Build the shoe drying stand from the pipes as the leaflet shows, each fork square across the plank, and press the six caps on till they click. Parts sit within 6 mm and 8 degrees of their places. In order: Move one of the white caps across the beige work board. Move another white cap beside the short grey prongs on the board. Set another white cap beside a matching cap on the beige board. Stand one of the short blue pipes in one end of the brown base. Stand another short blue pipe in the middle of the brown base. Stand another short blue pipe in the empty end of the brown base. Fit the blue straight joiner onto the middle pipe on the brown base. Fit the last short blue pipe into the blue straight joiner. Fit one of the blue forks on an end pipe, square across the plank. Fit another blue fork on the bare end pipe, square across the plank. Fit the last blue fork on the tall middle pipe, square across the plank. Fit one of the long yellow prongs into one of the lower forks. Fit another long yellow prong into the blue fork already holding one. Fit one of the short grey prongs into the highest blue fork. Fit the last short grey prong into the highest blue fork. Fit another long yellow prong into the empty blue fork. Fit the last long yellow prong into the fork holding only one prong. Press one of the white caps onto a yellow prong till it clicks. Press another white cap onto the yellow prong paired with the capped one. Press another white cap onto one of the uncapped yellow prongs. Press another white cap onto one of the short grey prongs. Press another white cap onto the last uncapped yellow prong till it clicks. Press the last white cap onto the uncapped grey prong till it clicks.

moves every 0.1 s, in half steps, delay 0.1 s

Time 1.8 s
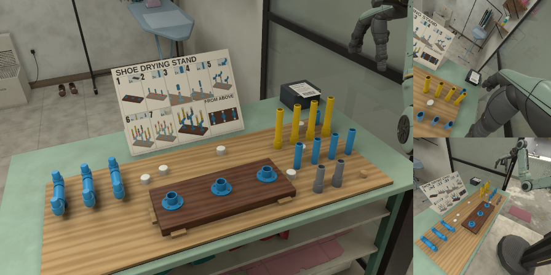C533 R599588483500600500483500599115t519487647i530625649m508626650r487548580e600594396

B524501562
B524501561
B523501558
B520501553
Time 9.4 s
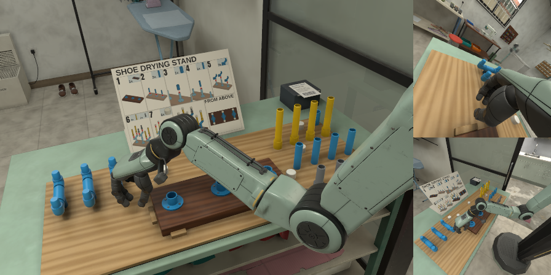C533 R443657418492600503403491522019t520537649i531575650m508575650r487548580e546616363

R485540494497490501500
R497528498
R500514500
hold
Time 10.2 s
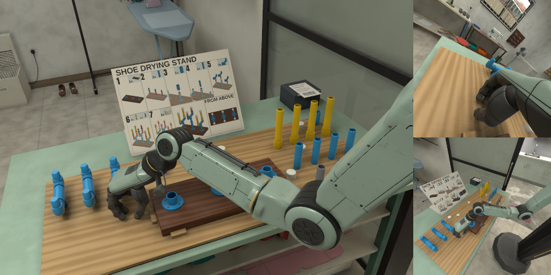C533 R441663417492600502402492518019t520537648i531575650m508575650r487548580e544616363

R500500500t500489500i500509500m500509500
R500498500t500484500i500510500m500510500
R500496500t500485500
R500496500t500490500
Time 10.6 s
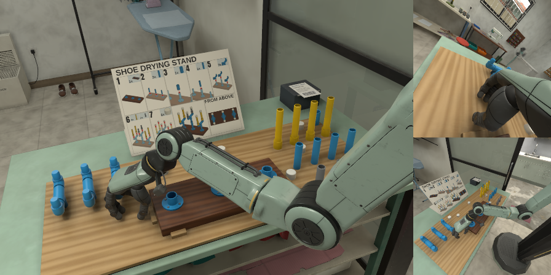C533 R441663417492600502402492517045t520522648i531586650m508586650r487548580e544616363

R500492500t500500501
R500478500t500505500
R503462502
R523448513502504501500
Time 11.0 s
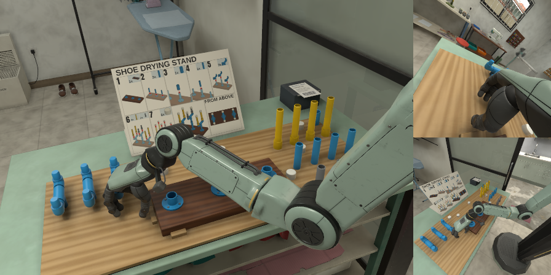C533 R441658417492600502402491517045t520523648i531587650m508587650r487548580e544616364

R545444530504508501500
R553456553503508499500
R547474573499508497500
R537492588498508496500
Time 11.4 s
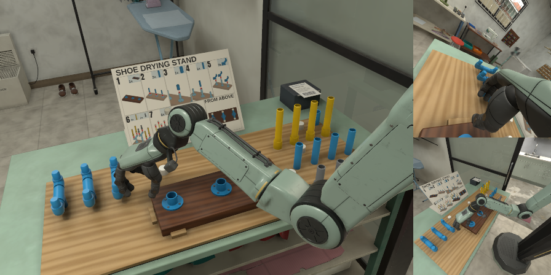C533 R451648428491600504403491523044t520524648i531587650m508587650r487548580e547616366

R528506594
R523512595498504499500
R519516593499504502500
R518520592499504502500
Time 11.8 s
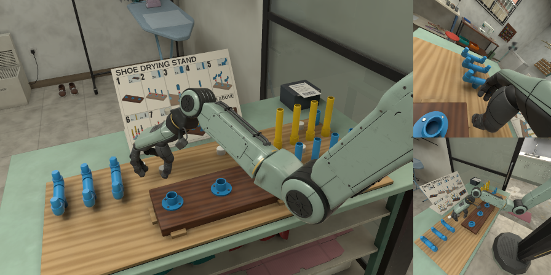C533 R456651448492600502404492526044t520524648i531587650m508587650r487548580e545611378

R514522587
R510522567502502501500
R507520543
R504510519
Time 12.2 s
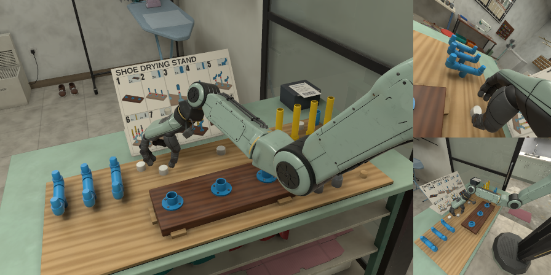C533 R459656463492600502404492528044t520524648i531587650m508587650r487548580e543605388

R501502506
hold
R500500500500502500500
hold
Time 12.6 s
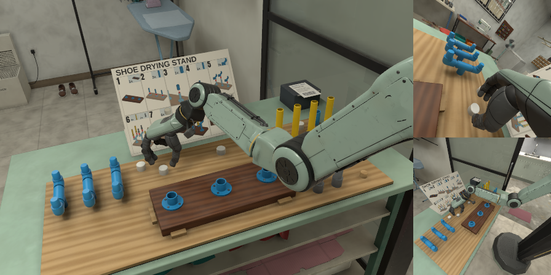C533 R459656464492600502405491529044t520524648i531587650m508587650r487548580e543605388

hold
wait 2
R499516497i500499500m500499500
R498530496t500504500i500495500m500495500
R498534499t500508500i500492500m500492500
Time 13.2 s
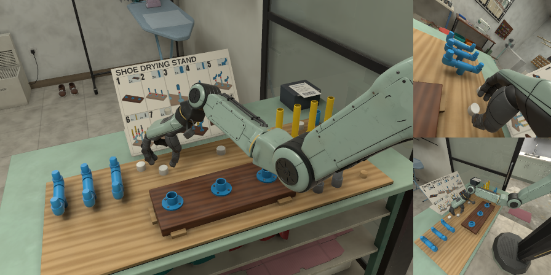C533 R459658464492600502405492529043t520524648i531587650m508587650r487548580e543605388

R500526500t500510500i500490500m500490500
R500514500t500509500i500495500m500495500
Rt500502500i500496500m500496500
R500500500t500499500
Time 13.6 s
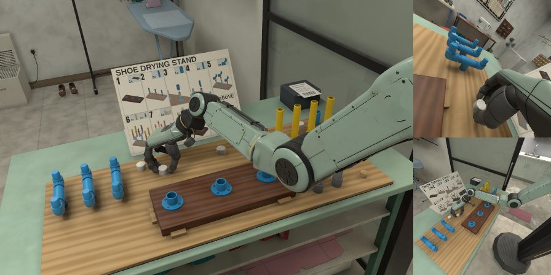C533 R458663464492600502405491529024t520534649i531577650m508577650r487548580e543605388

Rt501509497i499494498m500495498r500500498
Rt502522494i498490497m500490496r500500496
R501498498t503527491i498488496m500489495
R500480493t502524493r500500496
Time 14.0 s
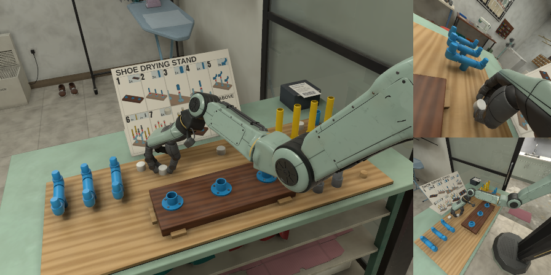C533 R458663464492600502405491529020t520536648i531575649m508575649r487548577e543605388

R496462481500504500500t502522493m499489496r500500497
R491458453500510500500t501520494i498489497m499490496r500500497
R487460426500516500500t501517495i499491498m499491497r500501497
R482462408500518500500t501515496i499492498m500493498r500501497
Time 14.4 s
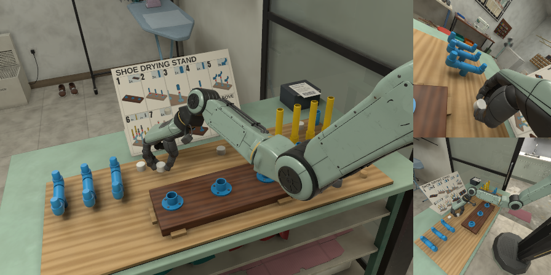C533 R457656456492600503406491534019t520536648i530575649m508575649r487548573e545610379

R481466400500518500500t501513496i499493498r500501497
R480476394498518499500t501512497i499494498m500494498r500501497
R479488392498516499500t501510497i499495498m500495498
R480502390501514498500t501509498i499496499r500501498
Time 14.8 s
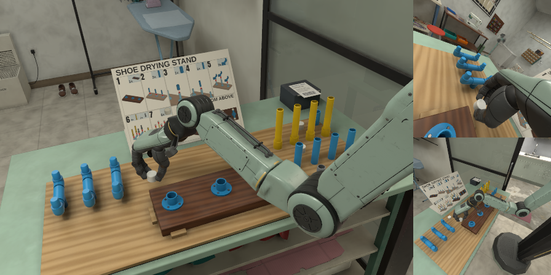C533 R453649434492600504412491547020t520536648i531574650m508575650r487550569e549617364

R483516389501514498500r500502499
R488528393498518499500t501510497
R492536398497522501500
R497542418499520502500
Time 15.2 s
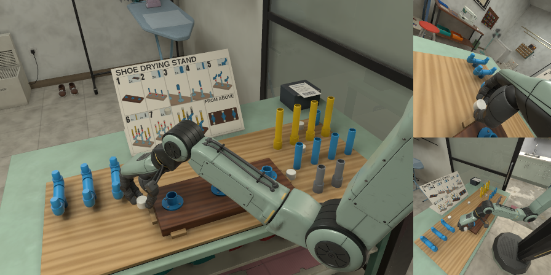C533 R451653411493600506419491558020t520535648i531575650m508575649r486552568e555621351

R498544446500514500500
R499538473498508499500t501512497i499494498
R500530490
R501520498m500494498
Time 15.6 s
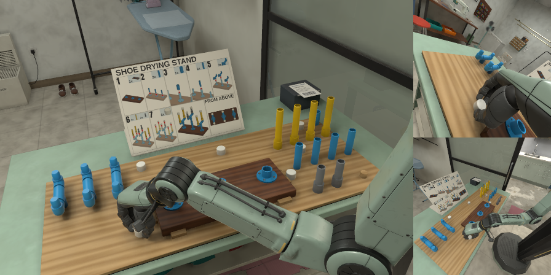C533 R450662400494600506425491566020t520535648i531575650m508575649r486552568e558622347

Rt501513497
hold
R500502500
Rt501511498i499495499
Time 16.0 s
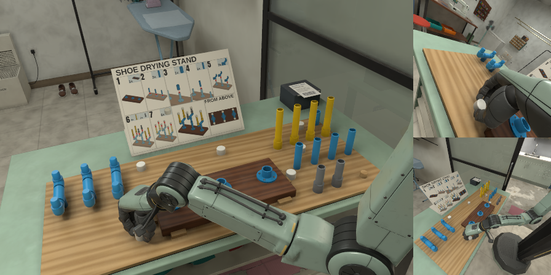C533 R450663400494600506425491565020t520536648i531575650m508575649r486552568e558622347

Rt500505499i500498499m500497499
R500500500t500500499i500500499m500501500
Rt500499500i500501500
R500498500
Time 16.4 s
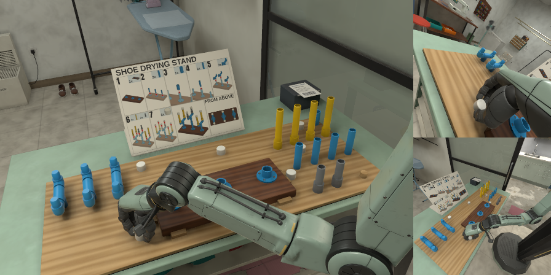C533 R450663400494600506425492565023t520534648i531576649m508576650r486552568e558622347

R500496500t500499500i500501500m500501500
R500494500t500498500i500502500m500502500
R500480500t500494500i500506500m500507500r500499502
R501464503t500491500i500510500m500510500r500498506
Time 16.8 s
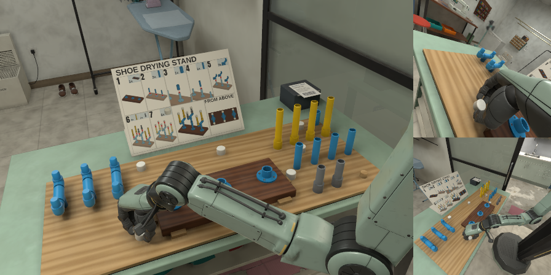C533 R451661400494600506425491565029t519531648i531579650m508579650r487552568e558622347

R515452520502504501500t500494500r500499506
R536446544502508501500r500499507
R552450562501510498500r500499506
R558456571501512498500r500498505
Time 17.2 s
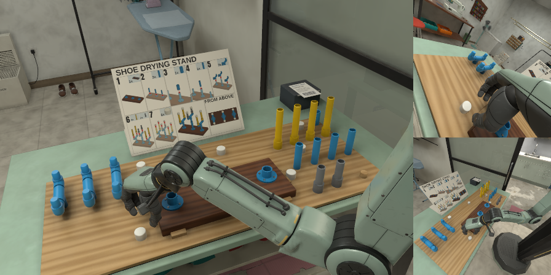C533 R457650409494600507428490569043t519525648i531587649m509587650r487550577e558622349

R559464576501514498500
R558472578501516496500
R555480583499518494500
R553490586498520496500
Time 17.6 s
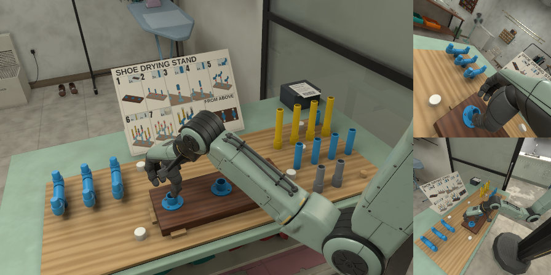C533 R470644426496600507436492577043t519525648i531587649m509587650r487548579e558622353

R549502591498520496500
R548512590498520496500
R546518589498518499500
R547522587498516499500
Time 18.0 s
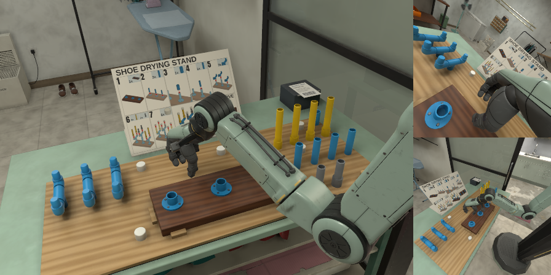C533 R481646446499600505448495585043t519525648i531587649m509587650r487548579e556620361

R549520589500514500500
R550520587503512502500
R551520585503512502500
R554520585504510501500
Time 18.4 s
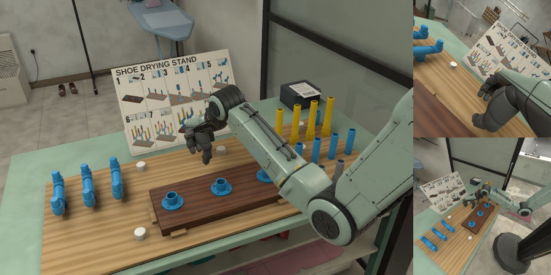C533 R491650465498600505457495590043t519525648i531587649m509587650r487548579e557618369

R554518585506510502500
R552522581505510503500
R542520567
R530516549504504501500
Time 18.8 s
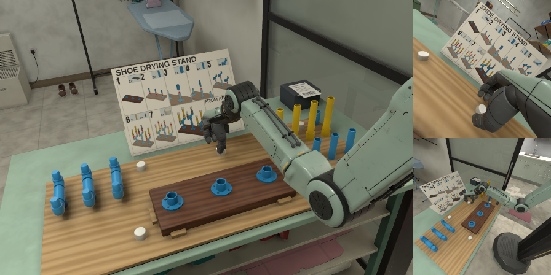C533 R502655482497600507462493592043t519525648i531587649m509587650r487548579e558615377

R515510527504504501500
R506504509
hold
hold
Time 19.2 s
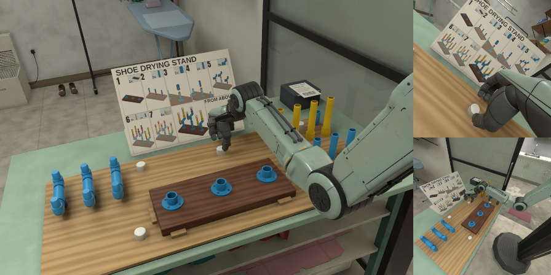C533 R504656486497600508464491593043t519525648i531587649m509587650r487548579e558614378

hold
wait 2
R498500499
hold
hold
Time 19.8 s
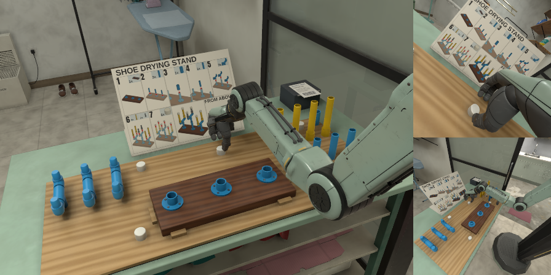C533 R504656486497600509464491593043t519525648i531587649m509587650r487548579e558615378

R498516499i500501500m500499500
R498530499t500503500i500497500m500496500
R499534497t500507500i500493500m500492500
R500528500t500510500i500490500m500490500
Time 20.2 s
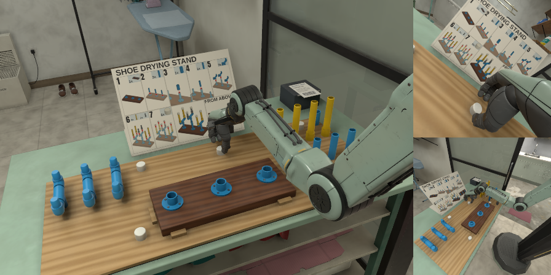C533 R504660486497600509464491593039t519527648i531586649m508585650r487548579e558615377

R500518500t500509500i500491500m500495500
Rt500502500i500496500m500496500
Rt500503500i500498500
Rt500505499i499498500m500497499
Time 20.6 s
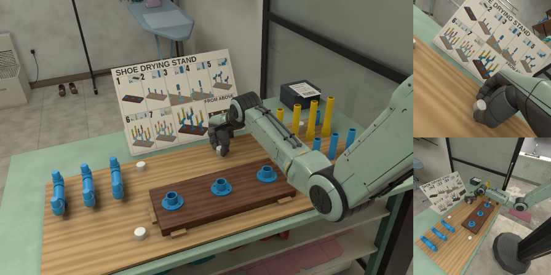C533 R504663486497600509464491593024t520534648i531576650m509577650r487548579e558615377

Rt502518495i499492498m499491496r500501497
R503498499t503529490i498487496m499487494r500500496
R506480499t502524492i498489496m499489495
R512458496500498500500t501520494i498490497m499488496r500500497
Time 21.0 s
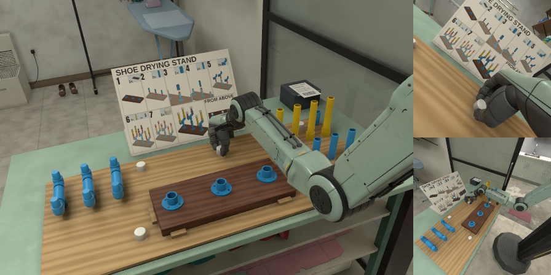C533 R504662485497600508464491593018t520538648i531574649m508576649r487549576e559615377

R539442485498494499500t501518495m500489497r500500497
R566436474499492497500t501516495i499492498m500490497r500500497
R583440470501492498500t501514496i499493498m500492497r500501497
R590448467501492498500t500512497i500495499m500493498r500501497
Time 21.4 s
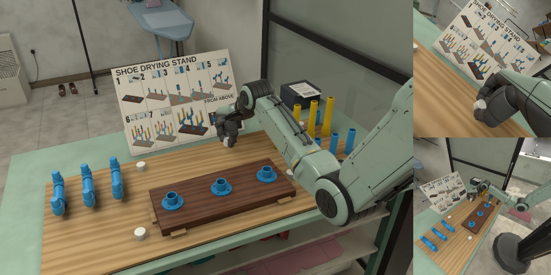C533 R514650482497600509460491591019t520537648i530574649m508576650r487549573e564618373

R596454466499494497500t500510498i500496499m500494498r500501497
R596460466498496499500t500508498i499497499m500495498r500501497
R597466467498496499500t500507498i499498499m500496498
R601470465498494499500t500505498r500501498
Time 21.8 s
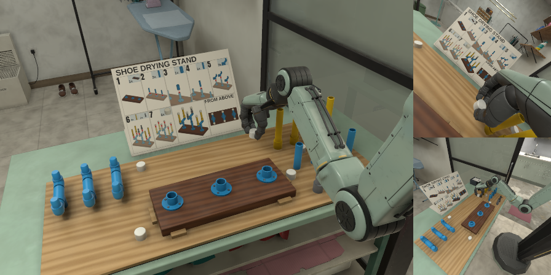C533 R535640474497599510456490589020t520536648i531574650m508576650r487550569e572621366

R602474463t500505499i500498500m500497499r500501499
R602480463498496499500t500508498i500497499m500496498
R603486461498494499500t500512497i499496499m500494498
R603492461497494501500t500511497
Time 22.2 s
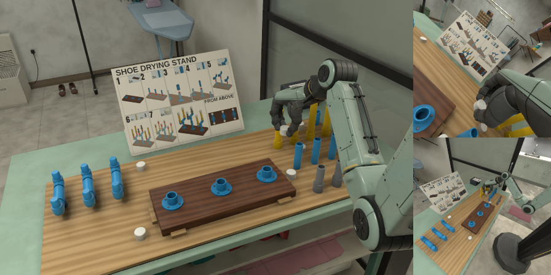C533 R557635466497599510452490587020t519536648i531574649m508576650r486551567e578622360

R603504461497492501500t500511497i499496499
R602516460498490499500
R593536459496488499500m499493498
R581558463496486499500
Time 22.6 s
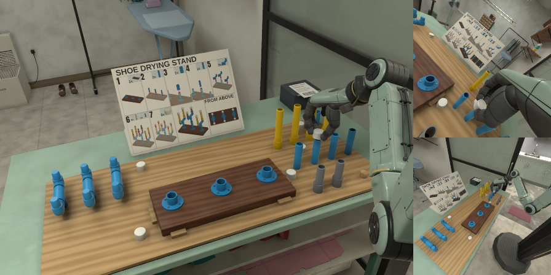C533 R579636458495599510447489584020t519536648i530574650m508576650r486551567e583623356

R560580473497486498500
R540592481497488498500
R520584489
R508564496500498500500t500510498m500494498
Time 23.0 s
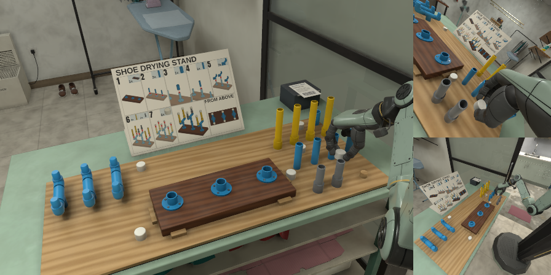C533 R591654452494600507439491579020t519536648i530574650m508576650r486551567e583624352

R502544497t500509498
R501528498
R500514500t500509498i500497499
Rt500508498m500495498
